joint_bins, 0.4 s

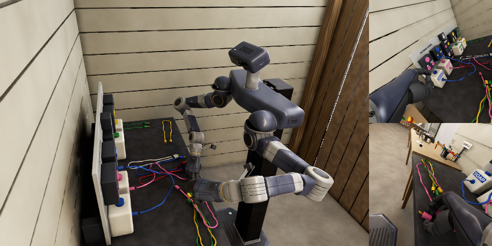R joints 46 61 -127 119 26 -39 44, 276 14 17, -11 13 -99, 52 85 5, 19, tips 15 30 124, 24 64 125, 6 63 125, -10 40 66, -21 39 59. L joints 97 90 -71 81 135 -81 -48, 409 425 335, 13 -32 -94, -75 58 -30, 0, tips 32 -78 94, 29 -110 121, 5 -40 64, -10 -38 58, -22 -38 54. Torso joints 603. Base. Camera 639 1028 1014, -23 -83 -51, -97 25 2

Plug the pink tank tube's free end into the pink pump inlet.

128 128 128 127 128 129 128 34 128 132 128 129 126 128 128 125 128 128 128 128 128 128 128 128 128 128 128 128 128 128 0 128 128 128 128 128 128 128 128 128 128 128 128 128 128 128 128 128 128 128
